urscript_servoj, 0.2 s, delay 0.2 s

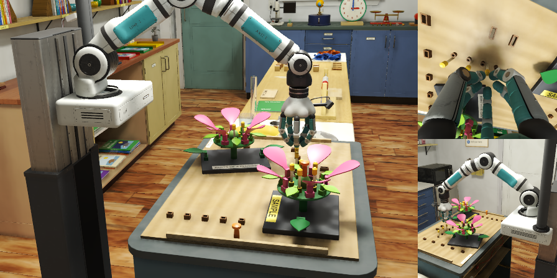R joints -7 48 80 0 52 133, 688 81 110, 0 0 -100, -59 -81 0, 22, tips 0 -19 146, 18 -6 147, 11 15 146, -11 16 147, -18 -6 146. Torso joints 786. Base. Camera 770 -1396 634, -23 92 -33, 97 23 -3
servoj([-0.1253, 0.8351, 1.3981, 0.0062, 0.9056, 2.3238])
rq_move(219)
set_thumb([0.000, -0.019, 0.146])
set_index([0.018, -0.006, 0.147])
set_middle([0.011, 0.015, 0.146])
set_ring([-0.011, 0.016, 0.147])
set_little([-0.018, -0.006, 0.146])
set_torso([0.786])
set_base([0.000, 0.000, 0.0000])

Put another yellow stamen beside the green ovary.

servoj([-0.1254, 0.8681, 1.3944, 0.0057, 0.8758, 2.3240])
rq_move(218)
set_middle([0.012, 0.015, 0.146])
set_ring([-0.011, 0.015, 0.147])
